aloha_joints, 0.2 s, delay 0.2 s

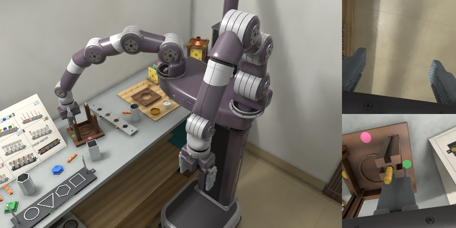R joints 49 75 21 47 1 37 54, 390 -566 94, 1 1 -100, 97 -25 1, 3. L joints 4 14 24 112 0 29 -4, 389 208 332, 0 0 -100, 0 100 0, 94. Torso joints 897. Base. Camera 884 546 1108, -57 -51 -65, -66 75 -1
[0.062, 0.252, 0.425, 1.959, -0.001, 0.506, -0.061, 1.00, 0.859, 1.303, 0.360, 0.827, 0.024, 0.651, 0.950, 0.03, 0.897, 0.000, 0.000, 0.000]

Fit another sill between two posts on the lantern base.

[0.062, 0.252, 0.425, 1.958, -0.002, 0.506, -0.060, 1.00, 0.859, 1.451, 0.315, 0.722, 0.024, 0.647, 0.949, 0.00, 0.897, 0.000, 0.000, 0.000]
